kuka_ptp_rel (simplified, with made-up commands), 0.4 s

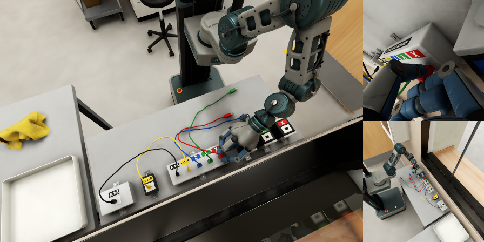R joints -4 -9 35 124 47 10 -11, 600 -154 64, 24 -69 -68, 97 23 11, 7, tips 0 -6 156, -17 0 122, 0 21 160, 23 0 93. Torso joints 518. Base. Camera 692 -316 717, -38 7 -92, 27 96 -4

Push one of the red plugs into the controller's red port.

PTP_REL {A1 -0.05, A2 -0.02, A3 -0.30, A4 0.14, A5 0.05, A6 0.13, A7 -0.06}
GRIP(22.3)
SET_thumb({thumb_x 0.0, thumb_y -26.8, thumb_z 8.2})
SET_middle({middle_x 0.0, middle_y 34.9, middle_z 13.5})
